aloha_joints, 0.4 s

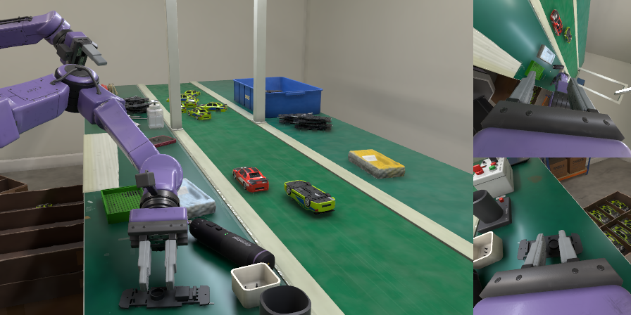R joints 99 -10 -66 125 32 -36 -83, 109 -612 31, -74 -47 -48, -54 84 0, 28. L joints 111 17 84 69 -7 -71 -126, 535 -116 273, -13 -83 -55, -8 -54 84, 64. Torso joints 566. Camera -355 -985 419, 85 43 -31, 45 -89 -1
[1.945, 0.291, 1.469, 1.202, -0.128, -1.232, -2.196, 0.68, 1.725, -0.180, -1.160, 2.173, 0.567, -0.632, -1.456, 0.30, 0.566]

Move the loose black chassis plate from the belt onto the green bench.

[1.945, 0.291, 1.469, 1.201, -0.128, -1.232, -2.196, 0.68, 1.846, -0.225, -1.275, 2.222, 0.493, -0.694, -1.518, 0.75, 0.566]
